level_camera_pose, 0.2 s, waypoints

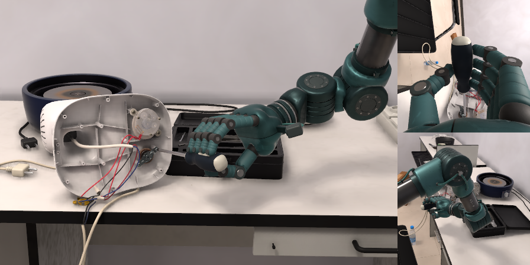R 24 386 987, -80 29 -52, -36 -93 4, 24, tips 0 -23 145, 35 19 146, 12 19 146, -12 18 146, -35 16 146. Camera 510, 1 33 94, 100 -2 0
R506597497420529448464407504024t500500500i500500500m500500500r500500500l500500500

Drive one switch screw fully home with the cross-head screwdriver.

R506596496427543447452412496009t500527489i500488496m500486495r500489496l500490496
